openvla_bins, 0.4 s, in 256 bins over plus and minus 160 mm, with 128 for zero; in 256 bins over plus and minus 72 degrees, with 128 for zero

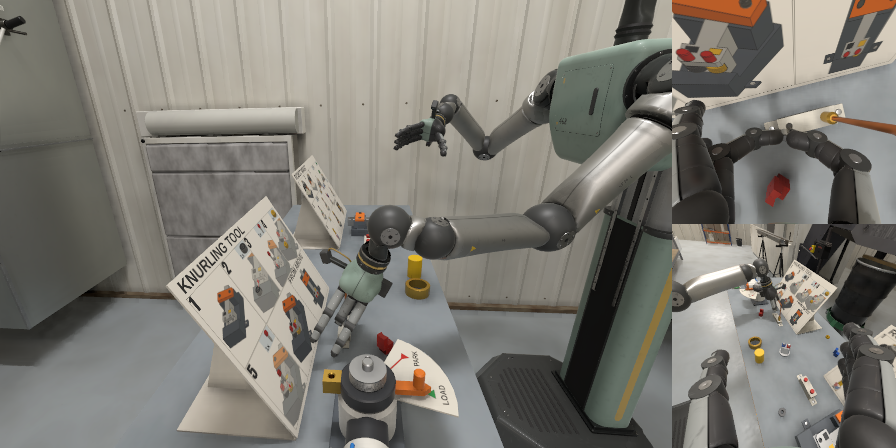R 263 -243 1002, -50 63 -59, -87 -34 37, 126, tips 0 -75 145, 23 74 147, 0 74 147, -23 74 147. L 15 195 671, -33 81 47, 41 -33 85, 2, tips 0 12 129, 23 -90 138, 0 -8 130, -23 -91 138. Base. Camera 475, -3 -94 -35

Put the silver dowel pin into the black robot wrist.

128 128 128 128 128 128 255 128 128 128 128 128 128 128 128 128 128 128 128 131 98 84 126 102 124 0 128 128 128 128 128 128 128 128 128 128 128 128 128 128 128
